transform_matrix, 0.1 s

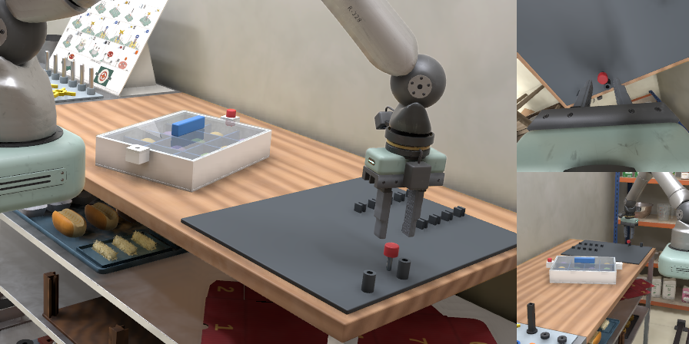R 440 -446 77, -1 0 -100, 93 -36 -1, 38. Base. Camera -457 -1086 499, 65 69 -31, 74 -66 8
matrix: 0.359 0.933 -0.006 0.440 0.934 -0.359 0.002 -0.446 0.000 -0.006 -1.000 0.077; gripper: 0.038
base: 0.000 0.000 0.000

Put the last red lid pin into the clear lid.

matrix: 0.358 0.934 -0.005 0.441 0.934 -0.358 0.001 -0.445 -0.001 -0.005 -1.000 0.056
